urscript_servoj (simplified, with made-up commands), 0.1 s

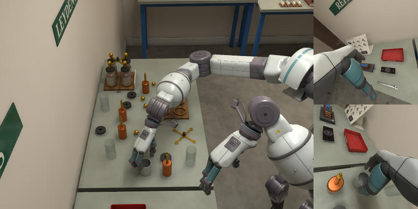R joints 85 68 -54 98 68 -58 17, 782 -444 92, 0 0 -100, 98 19 0, 67, tips 21 14 153, 30 102 155, 5 101 155. L joints 112 16 -49 97 46 -113 55, 777 -31 402, 0 0 -100, -100 0 0, 119, tips 22 14 152, 30 -130 154, 6 -130 154. Torso joints 392. Base. Camera 1322 351 1243, -46 -60 -65, -79 62 -1
right: servoj([1.4839, 1.1925, -0.9486, 1.7130, 1.1845, -1.0128, 0.2982])
right: rq_move(112)
right: set_thumb([0.021, 0.014, 0.153])
right: set_index([0.030, 0.102, 0.155])
right: set_middle([0.005, 0.101, 0.155])
left: servoj([1.9588, 0.2804, -0.8606, 1.6937, 0.8057, -1.9750, 0.9672])
left: rq_move(0)
left: set_thumb([0.022, 0.014, 0.152])
left: set_index([0.030, -0.130, 0.154])
left: set_middle([0.006, -0.130, 0.154])
set_torso([0.392])
set_base([0.000, 0.000, 0.0000])

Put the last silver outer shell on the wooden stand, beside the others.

right: servoj([1.4568, 1.1868, -0.9538, 1.7038, 1.1685, -0.9819, 0.2993])
right: rq_move(111)
set_base([0.000, 0.000, 0.0001])
